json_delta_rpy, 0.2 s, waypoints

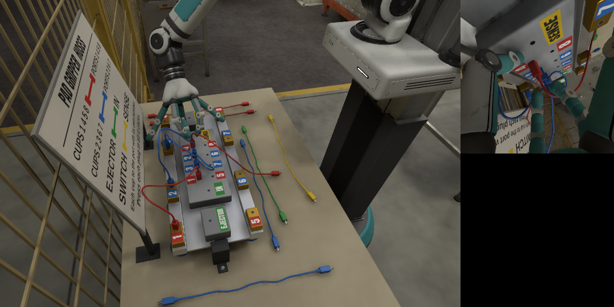R 648 113 134, -11 65 -75, -13 74 66, 46, tips 0 -41 150, 113 -36 129, 16 21 147, -15 20 146, -112 -36 130. Base. Camera 674 709 668, -16 -67 -73, -97 23 1

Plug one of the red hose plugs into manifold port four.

{"arm": {"position": {"x": 2.5, "y": -10.9, "z": 31.8}, "rotation": {"roll": 0.1, "pitch": 0.0, "yaw": 0.0}, "thumb": {"thumb_x": 0.0, "thumb_y": 2.0, "thumb_z": 0.0}, "index": {"index_x": -0.7, "index_y": -0.1, "index_z": 0.2}, "middle": {"middle_x": 0.0, "middle_y": 0.6, "middle_z": 0.0}, "ring": {"ring_x": 0.0, "ring_y": 0.2, "ring_z": 0.0}, "little": {"little_x": -1.7, "little_y": -0.5, "little_z": -1.9}}}
